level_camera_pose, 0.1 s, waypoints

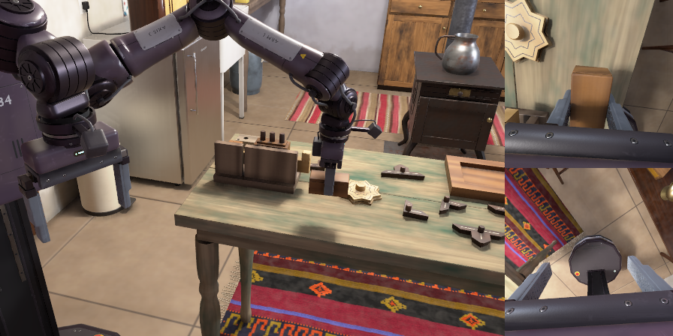R -229 376 539, 0 100 0, -72 0 -69, 110. L 188 563 940, 1 100 0, -21 0 -98, 43. Base. Camera 660, 1 49 87, 100 -1 0
R443594385500600500428500431110 L547641485501600500479500402043 B500500500

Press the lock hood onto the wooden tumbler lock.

L543638490500600500480500402034
